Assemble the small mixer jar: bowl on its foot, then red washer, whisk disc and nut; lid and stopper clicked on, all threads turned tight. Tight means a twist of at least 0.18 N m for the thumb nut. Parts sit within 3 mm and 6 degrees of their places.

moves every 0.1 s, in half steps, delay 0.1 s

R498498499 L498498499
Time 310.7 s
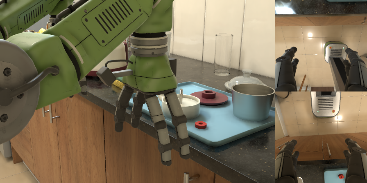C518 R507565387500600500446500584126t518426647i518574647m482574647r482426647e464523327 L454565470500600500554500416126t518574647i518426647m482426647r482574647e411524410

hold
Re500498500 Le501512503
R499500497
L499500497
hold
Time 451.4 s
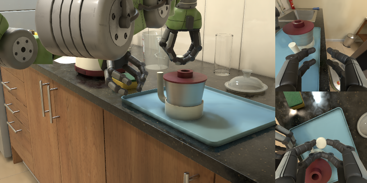C518 R532549480498598518599499513020t518483644i518519645m482505640r482496640e502508400 L499566472549550429418501443029t519522647i518477646m482478647r482523646e426536452

R499470379497546501500
R497486394497534501500
R498492419497522501500
R498498456496510503500
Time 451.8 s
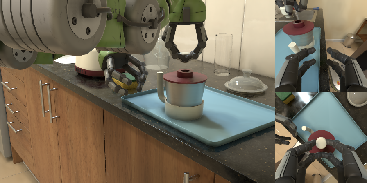C518 R532544458503598519599499487020t518483644i518519645m482505640r482496640e496516386 L499566472549551429418501443029t519522647i518477646m482478647r482523646e426536452

R500502484496504503500
R499502497
hold
hold
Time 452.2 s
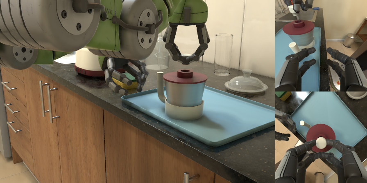C518 R532544456502598517599500485020t518483644i518519645m482505640r482496640e496517385 L499566472549551429418501443029t519522647i518477646m482478647r482523646e426536452

hold
hold
hold
R499512502
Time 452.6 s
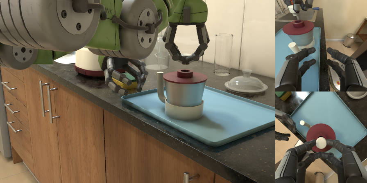C518 R532544456502599517599500486020t518483644i518519645m482505640r482496640e496516385 L499566472549551429418501443029t519522647i518477646m482478647r482523646e426536452

R498522504
R496522503
R497516501
R499514497
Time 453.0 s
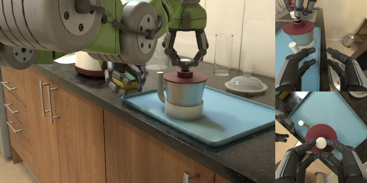C518 R531549457502599517599500486020t518483644i518519645m482505640r482496640e496519385 L499566472549551429418501443029t519522647i518477646m482478647r482523646e426536452

R499512497
Re501522503
hold
hold
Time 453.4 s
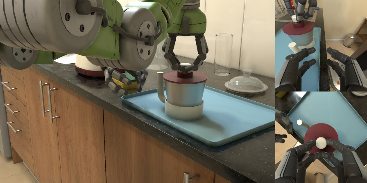C518 R531550457502599517599500486020t518483644i518519645m482505640r482496640e496521385 L499566472549551429418501443029t519522647i518477646m482478647r482523646e426536452

hold
Rt500533482i500453468m500467475r500532476
R499500497t500512496i500481493m500487494r500513494
Rt500499500i500500501m500500501r500501500
Rt500499500i500501500m500501500r500499500
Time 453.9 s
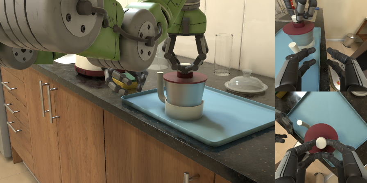C518 R532551457502599517599500486022t518481645i518519646m482505641r482495641e496521385 L499566472549551429418501443029t519522647i518477646m482478647r482523646e426536452

Rt500499499i500501499m500501499r500499499
Rt500499499i500501499r500499499
Rm500500499
hold
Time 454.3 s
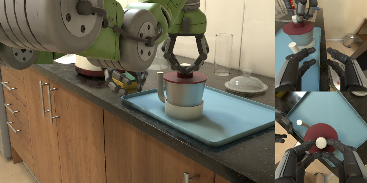C518 R532551457502599517599500486027t518479644i518522645m482507641r482493641e496521385 L499566472549551429418501443029t519522647i518477646m482478647r482523646e426536452

R499496497
R498484495
R498472490e500488500
R500478491e500492500
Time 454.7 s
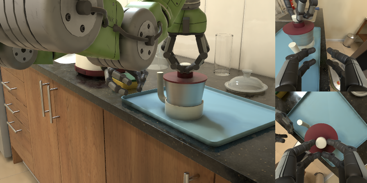C518 R532548456502599517599500486027t518479644i518522645m482508641r482493640e496520385 L499566472549551429418501443029t519522647i518477646m482478647r482523646e426536452

Re500498500
R498500499500500500500
R498500499t500498503i500500501m500508506r500491506
Rt500500503i500498501m500506506r500493506
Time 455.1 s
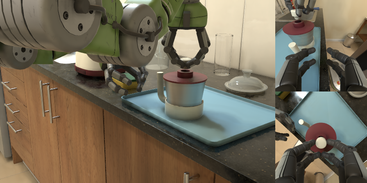C518 R532547456502598517599500486027t518479644i518522645m482508641r482492641e496520385 L499566472549551429418501443029t519522647i518477646m482478647r482523646e426536452

Ri500497501m500504505r500495505
Rt500504501i500496501m500498502r500501502
Rt500506499i500496500m500496500r500504500
Rt500506500i500495500m500495500r500505500
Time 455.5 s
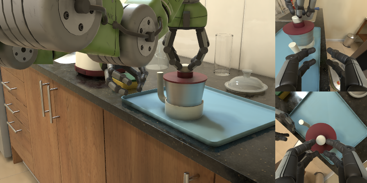C518 R532547456502598517599500486023t518480647i518519647m482512647r482486647e496520385 L499566472549551429418501443029t519522647i518477646m482478647r482523646e426536452

Rt500506500i500494500m500494500r500505500
Rt500505500i500495500m500495500r500504500
Rt500506500i500495500m500495500r500505500
Rt500506500i500495500r500505500
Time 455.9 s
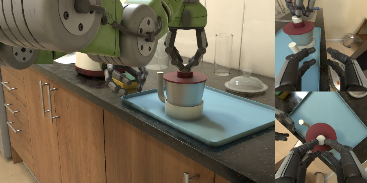C518 R532547456502598517599500486010t518487647i518514647m482507647r482492647e496520385 L499566472549551429418501443029t519522647i518477646m482478647r482523646e426536452

Rt500505500i500495500
Rt500506500i500494500
Ri500494500
Rt500509496i500488494m500485493r500515493
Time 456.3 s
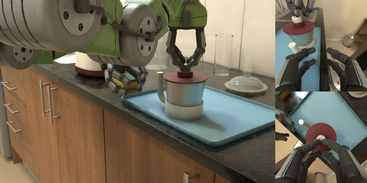C518 R532547456502598517599500486000t518494647i518508647m482507648r482493648e496520385 L499566472549551429418501443029t519522647i518477646m482478647r482523646e426536452

Rt500521488i500470482m500469480r500531481
Rt500525483i500465475m500463473r500537474
Rt500535472i500453457m500451454r500549454
Rt500539465i500448445m500448442r500552442
Rt500540463i500448442m500447439r500553439
Rt500539464
Rm500447440r500552441
Rt500534471i500450451m500450449r500549449
Rt500529477i500455461m500455459r500544459
R499504497t500524482i500461470m500461468r500538468
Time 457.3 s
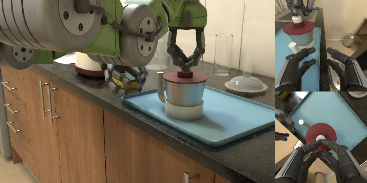C518 R532547456502598517599500486000t518498644i518506646m482505646r482496646e496520385 L499566472549551429418501443029t519522647i518477646m482478647r482523646e426536452

R499510497t500518487i500469478m500468476r500531477
R499514497t500513491i500477486m500476484r500523484
R498520499t500507495i500488493m500486491r500514491
R498524499t500522485i500468477m500466474r500534474
